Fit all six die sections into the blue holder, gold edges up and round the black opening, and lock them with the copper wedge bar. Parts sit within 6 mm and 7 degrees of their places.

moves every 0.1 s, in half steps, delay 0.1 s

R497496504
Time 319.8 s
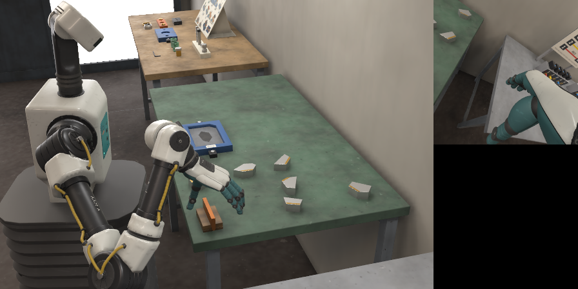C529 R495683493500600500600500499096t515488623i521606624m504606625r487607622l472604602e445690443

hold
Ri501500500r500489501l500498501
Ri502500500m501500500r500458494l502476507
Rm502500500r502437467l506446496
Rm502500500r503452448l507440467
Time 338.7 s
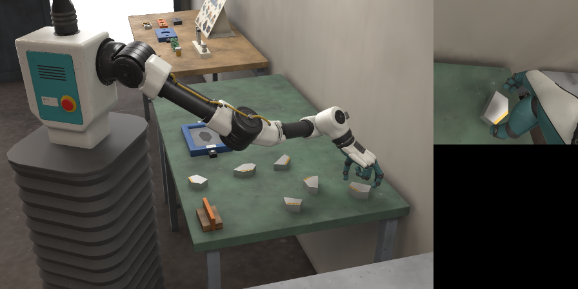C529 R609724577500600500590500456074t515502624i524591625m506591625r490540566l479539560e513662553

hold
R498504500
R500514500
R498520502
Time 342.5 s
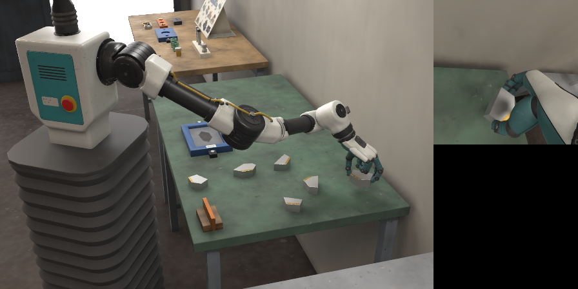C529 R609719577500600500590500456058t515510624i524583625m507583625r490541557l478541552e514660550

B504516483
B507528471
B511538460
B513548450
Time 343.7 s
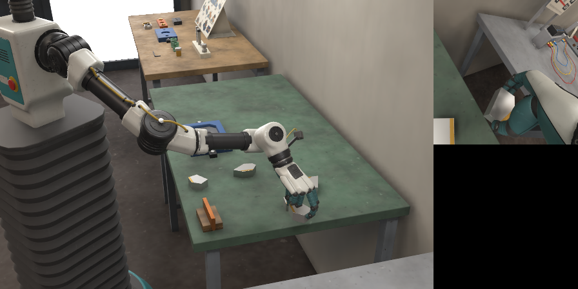C529 R551719534500600500565500424058t516510624i524583625m506583625r490543556l478542551e454660546

B510537460
B507525472
B504514485
hold
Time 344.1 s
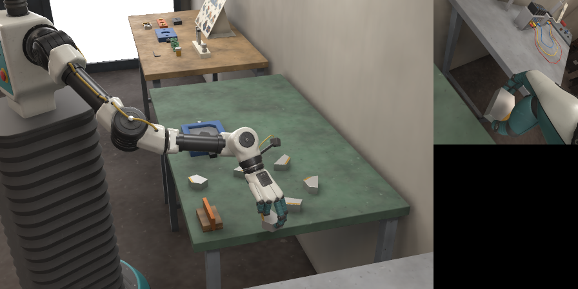C529 R532719526500600500555500416058t516510624i524583625m506583625r490543556l478542551e437660551

hold
hold
hold
hold
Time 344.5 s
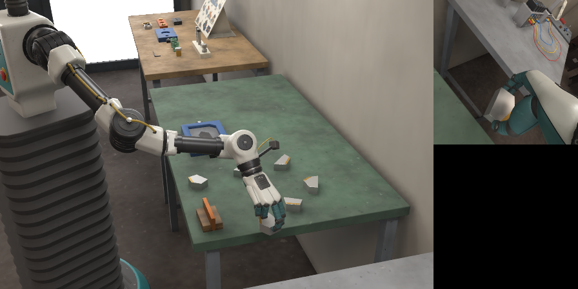C529 R532720525500600500554501416058t516510624i524583625m506583625r490543556l478542551e435660551

hold
hold
hold
hold
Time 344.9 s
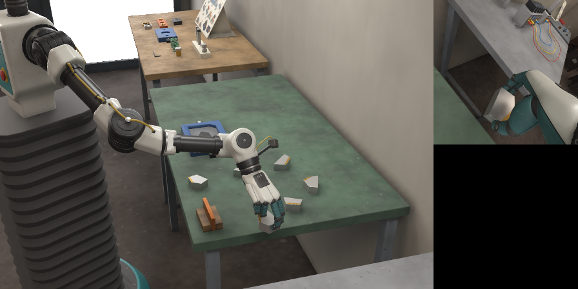C529 R531719525500600500554500416058t516510624i524583625m506583625r490543556l478542551e435660551

hold
R489492523
R484490546500502500500
R478490576500506500500
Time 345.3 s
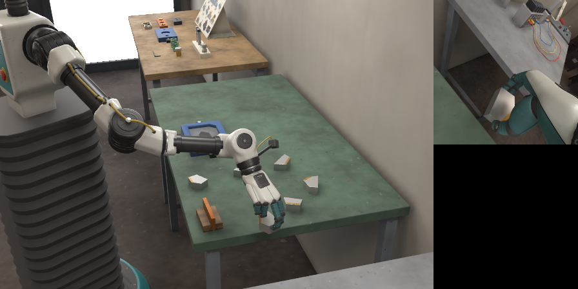C529 R531719527500600500554500416058t516510624i524583625m506583625r490543556l478542551e435660550

R472490601500508500500
R465494620500508500500
R465494626500508500500
R467494627500508500500
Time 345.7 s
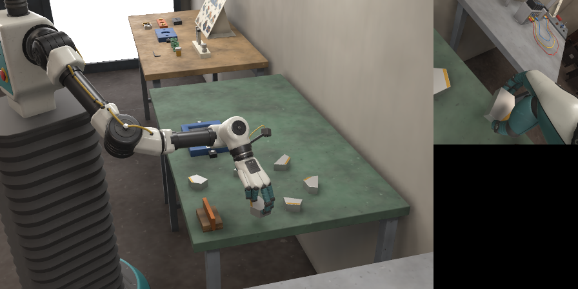C529 R525719546500600500550500413058t516510624i524583625m506583625r490543556l478542551e432665552

R468492629500508500500
R468492633500508500500
R466494633502508500500
R466494629502508502500
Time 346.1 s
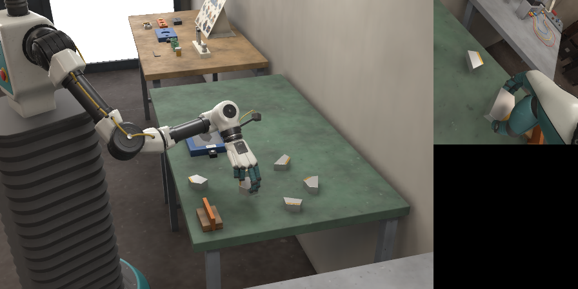C529 R519719574501600499545499411058t516510624i524583625m506583625r490543556l478542551e430678569

R466494629500508502500
R466494629500508500500
R464494628500508500500
R464494628500510500500
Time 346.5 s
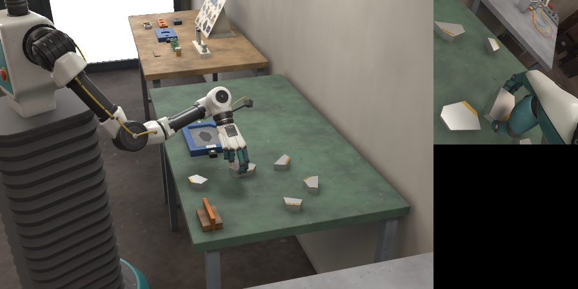C529 R512719601500600500539500408058t516510624i524583625m506583625r490543556l478542551e428685594

R466494629500508500500t500528495i500486498m499486497
R466494629500508500500
R467492627500508500500
R464492628502508500500
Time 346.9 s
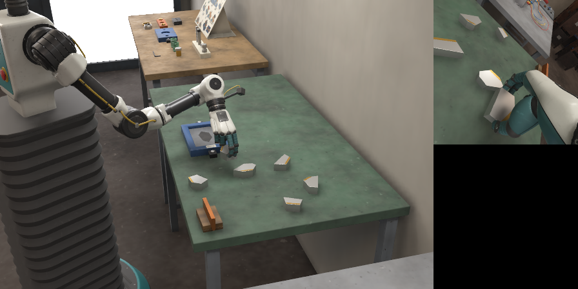C529 R505719628500600499533499406058t515510624i524583625m506583625r490543556l478542551e425684618

R465494626502508500500
R468496619502508498500
R471496609500508498500t503528495i499486499
R477500582
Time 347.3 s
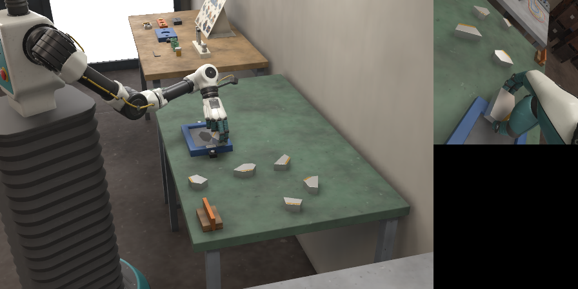C529 R499719655500600500527500404058t514510624i524583625m506583625r490543556l478542551e422676638

R483502550502502500500
R491500521502502500500
hold
hold
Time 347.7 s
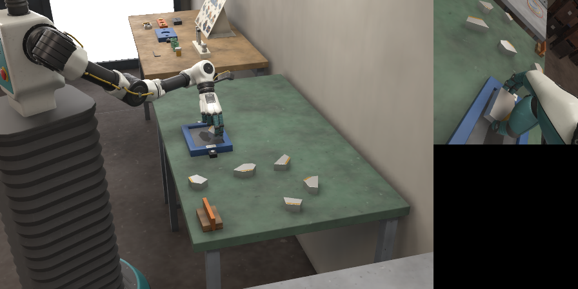C529 R495721668500600500525500403058t515510624i524583625m506583625r490543556l478542551e423669646

hold
hold
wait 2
R498494500
hold
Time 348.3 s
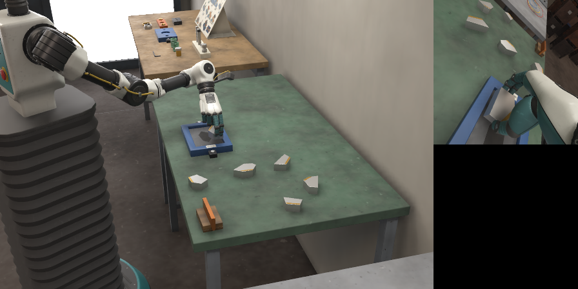C529 R495721668500600500525500403058t515510624i524583625m506583625r490543556l478542551e423669646

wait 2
R496496499
R496500499500502502500
R496504499499502504500
R498502500
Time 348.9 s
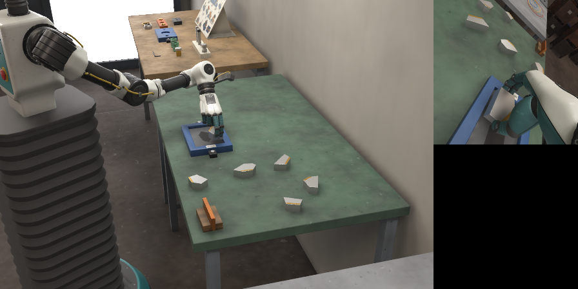C529 R495722667499600500524500403058t515510624i524583625m506583625r490543556l478542551e423669646

R498504500
R498504500
R498504500
R498504500
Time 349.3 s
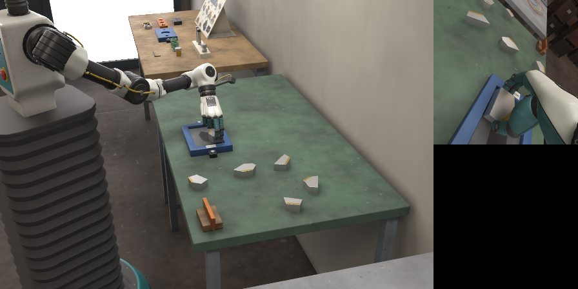C529 R496724667498600500524500403058t515510624i524583625m506583625r490543556l478542551e424668647

R498504502t503528496i498485499
R498502502
R498498500
R498496500
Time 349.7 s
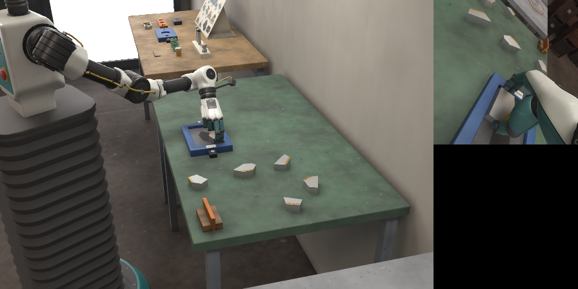C529 R496727668498600500524500403058t516510624i524583626m506583625r490543556l478542551e425667647

hold
hold
R496498499500500498500t501516499i500492500m500493499
R496496499t500502500i500499500m500499500
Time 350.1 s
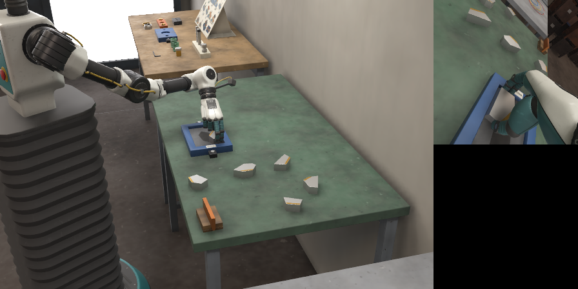C529 R496727668498600500524500403058t516510625i524583626m506583625r490543556l478542551e425667647

R496496499500500498500t500498500i500502500m500502500
Rt500497500i500504500m500504500
R496496501t500494500i500506500m500506500r500499502l500499501
Rt500496500r500500504l500498504
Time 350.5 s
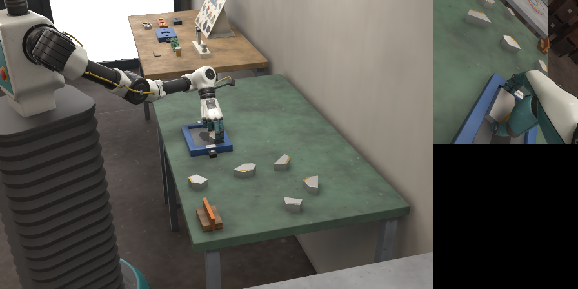C529 R496727667500600500524500403064t516507625i524586626m506585626r490543556l478542551e424668647

R496488499t499499500i500501500m500502500r500499503l500499503
R496480499r500498507l501499505
R498472500
R498466500r500499505l501499504
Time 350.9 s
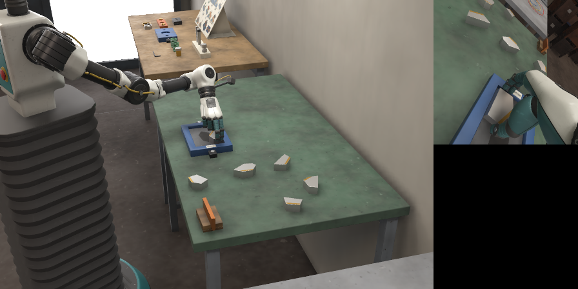C529 R496725668500600500524500403071t515503625i524589626m506590626r490541561l478540555e424668647

R498468500l500500502
R496476499l500500502
R496484499
hold
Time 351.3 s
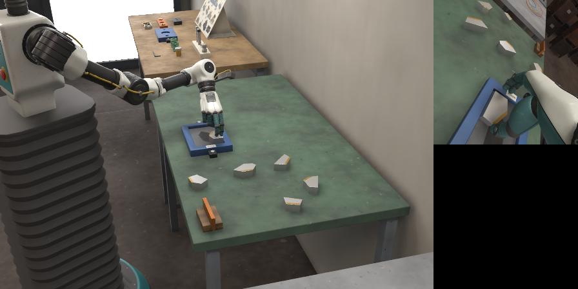C529 R496719667500600500524500403070t515504625i524589626m506590626r490540566l479539559e423668647

hold
hold
B500498501
B499492503
B497483505
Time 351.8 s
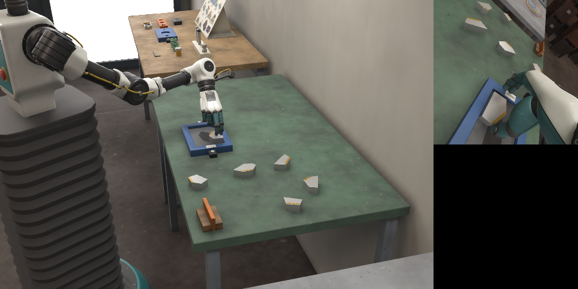C529 R496719668500600500524500403070t515504625i524589626m506590626r490540566l479539560e424668646

B496474508
B495467511
B494460513
B494456514
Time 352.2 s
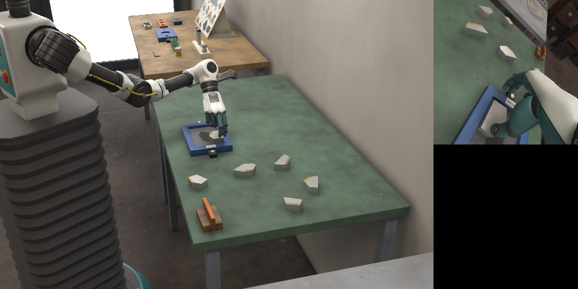C529 R500718662500600500526500403070t515504625i524589626m506590626r490540566l479539560e428669639

B493453515
B493452515
B493453515
B494454515
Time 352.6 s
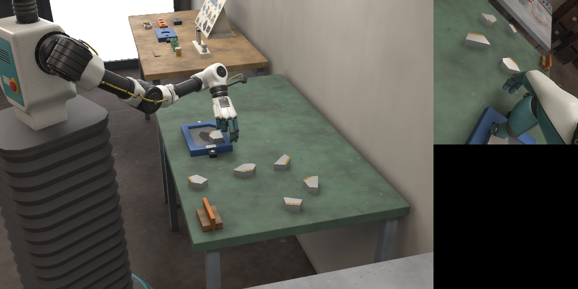C529 R509719651500600500530500405070t515504625i524589626m506590626r490540566l479539560e438668626

B494459513
R498496502 B495467511
B496473509
B497481506
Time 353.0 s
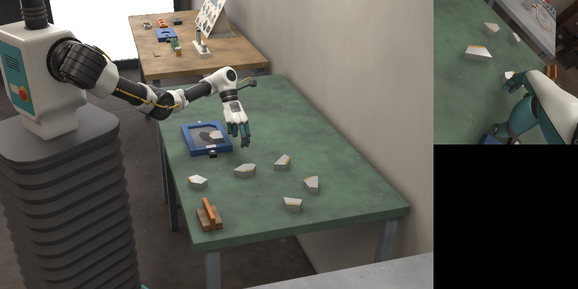C529 R518719642499600500534501406070t515504625i524589626m506590626r490540566l479539560e448668614

B499491503
hold
hold
hold
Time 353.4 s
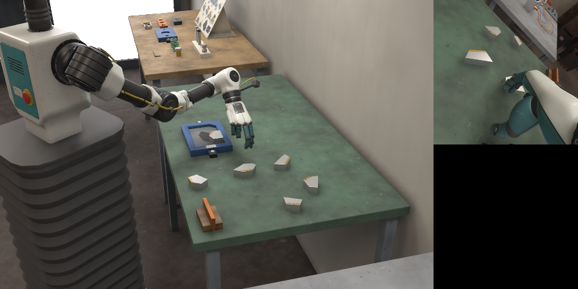C529 R520719640500600500535500406070t515504625i524589626m506590626r490540566l479539560e451668611

hold
hold
hold
hold
